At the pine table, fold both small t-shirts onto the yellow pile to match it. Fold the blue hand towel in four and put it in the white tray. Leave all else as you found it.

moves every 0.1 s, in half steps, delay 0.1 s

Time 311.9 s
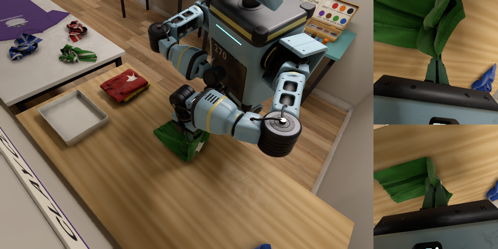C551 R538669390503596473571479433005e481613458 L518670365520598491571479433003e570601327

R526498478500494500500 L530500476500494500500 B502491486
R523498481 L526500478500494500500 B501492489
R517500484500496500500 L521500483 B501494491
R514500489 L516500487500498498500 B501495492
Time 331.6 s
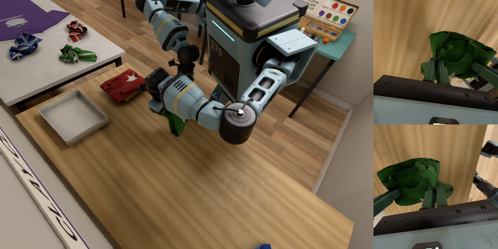C551 R503664423490598481547521585006e464583491 L490665397510598518547479586008e546608340

R472454522500472500500 L498452513500472498500
R470456522502472500500 L500454512500472498500
R470454522500472500490 L498454513500472500500
R472454522500472500500 L498456513502472500500
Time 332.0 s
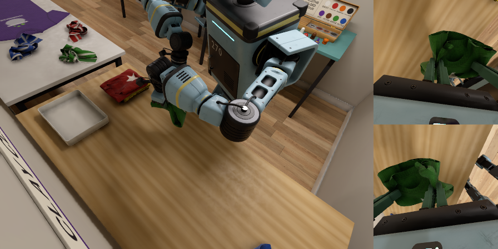C551 R497654428494598480528521594006e461578503 L490655400506598520528479594008e546603340

R474458522500472500500 L500458512502472500500
R475474517500472500500 L503472514500472498500
R478490513500472500500 L505488515500474498500
R479498508502472500500 L506498517500474500500
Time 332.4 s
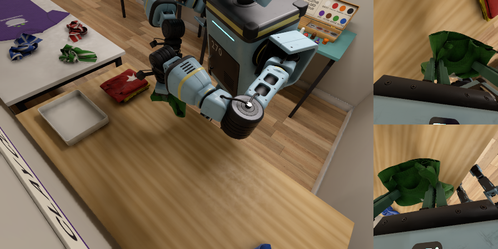C551 R492647433498598479509521597005e460577513 L490647403502598521508479597008e546600340

R479498508500474500500e498504521 L507500515500474500500e504490497
R479498508500474500500 L509500514500474500500
R480498510500474500500 L507498515500474500500
R482500510500472500500 L507498515500474500500
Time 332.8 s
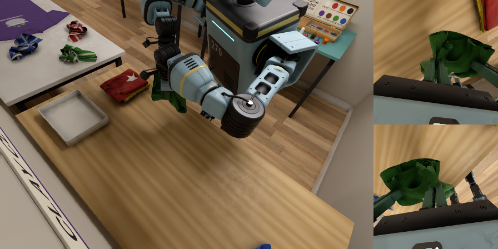C551 R487647434503598479490521597005e459579517 L492647406498598521489479597008e547599339

R480498510500472500500 L507498515500472500500
R480498510500474500500 L507498515500472498500
R482498510500474500500 L507498515500474498500
R482498510500474500500 L507498515500474500500
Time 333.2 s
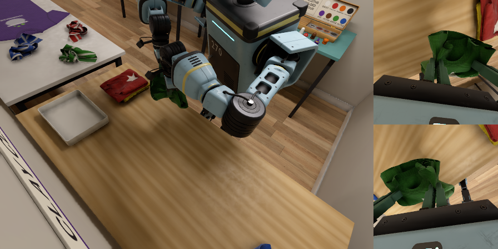C551 R483646437507598480471521593005e459581521 L493647409494598520470479593008e546598340

R481498508500474500500 L507498513500476500500
R489500504500484500500 L504500507502484500500
hold
R498500500500498502500 L502500500
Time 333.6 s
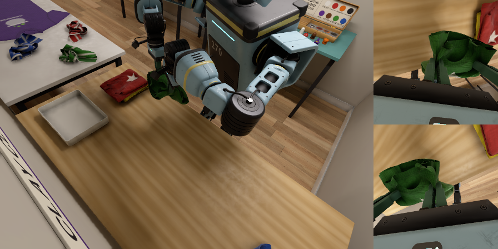C551 R480646438510598481458521588005e458583523 L494647412491598519457479588008e546598340

hold
hold
hold
hold
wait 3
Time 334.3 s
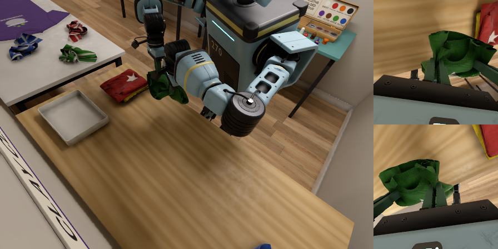C551 R480646438509598481457521588005e458583523 L495647412491598519457479588008e546598340

B500497501
B500494503
L498500502 B501490505
B501487506
B501484507
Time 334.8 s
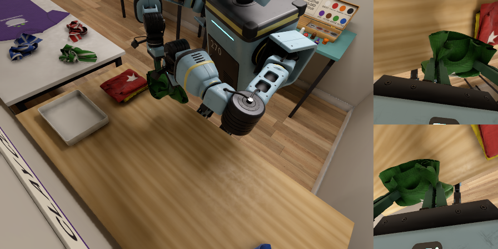C551 R479646440509598481456521588005e456582525 L494646413491598519456478587008e546598343

B501482508
B502479510
B502477511
B502474512
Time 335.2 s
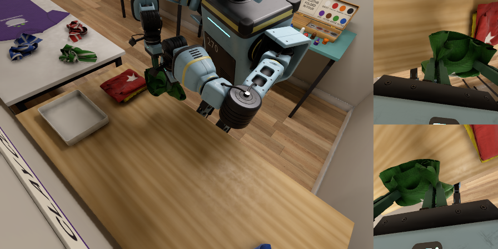C551 R475646444510598482454521586005e450582529 L491647418490598519454478586007e545598349

B502472513
B502469515
R500500502 B502467516
B503466516
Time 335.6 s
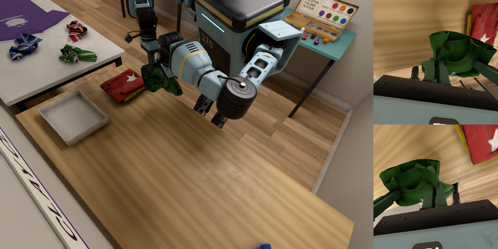C551 R470646451510598482451521584005e441583535 L487647426489598519450478584007e543598360

B503465516
B503463517
B503462518
B503461518
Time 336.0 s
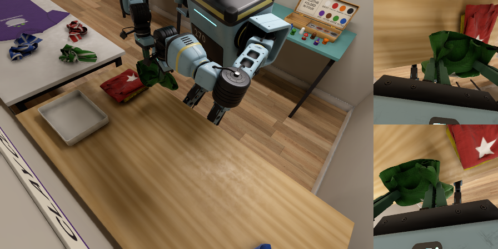C551 R463646459511598483446521582005e429583541 L481647435488598518446478582007e541598372

B503460518
B503460519
B503460519
B503460519
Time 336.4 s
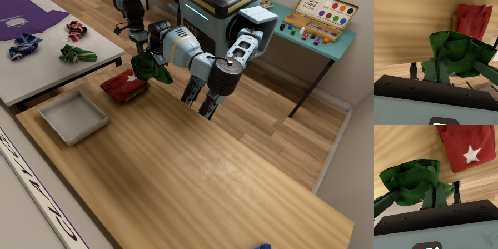C551 R455646468512598483442521579005e416583548 L474647444488598517442479578007e537598385

B503461518
B503462518
B503462518
B503463518
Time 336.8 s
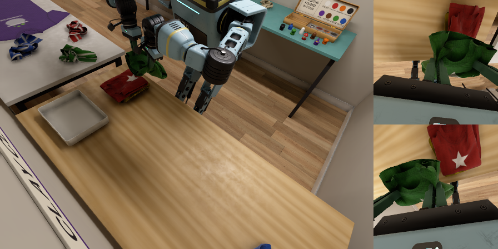C551 R445646477513598484437521575005e404583553 L466647454486598517437478575007e533598397

B503464517
B503466516
B503468514
B502470514
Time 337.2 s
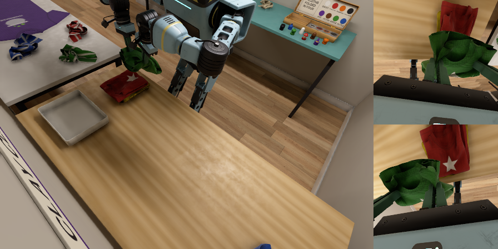C551 R438646482514598485434521572005e392583558 L460647461486598516434479572007e529598408

B502472513
B502475512
B502477511
B501479510
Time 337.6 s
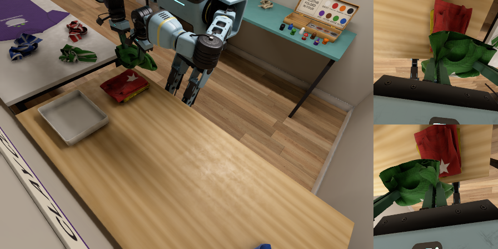C551 R431646488515598485431521569005e383583561 L453647467485598515431479569007e526598416

B501482508
B501486506
B501488505
B501491504
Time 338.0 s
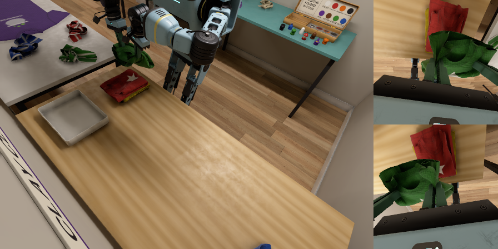C551 R428646490515598485430521568005e378583563 L450647470485598515430479568007e523598421

B500494503
hold
hold
hold
